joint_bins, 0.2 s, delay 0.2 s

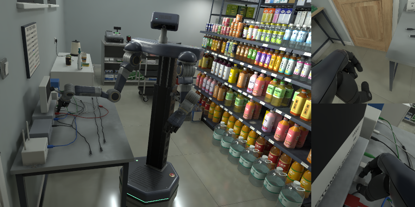R joints 18 35 18 64 -50 -87 107, 453 -563 46, 25 -25 -94, -72 -69 -1, 3, tips 14 35 123, 19 61 126, 6 45 63, -10 43 55, -22 42 51. L joints 48 17 -21 113 38 -97 -5, 439 269 155, 0 -34 -94, -100 0 0, 14, tips 17 -27 107, 17 -68 108, 6 -44 74, -10 -40 66, -22 -39 59. Torso joints 613. Base. Camera 1469 668 752, -84 -39 -37, -46 88 10

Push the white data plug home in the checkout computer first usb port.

127 126 128 131 128 127 127 0 129 128 128 129 125 126 128 128 128 128 128 128 128 128 128 128 128 128 128 128 128 128 38 128 128 128 128 128 128 128 128 128 128 128 128 128 128 128 128 128 128 128
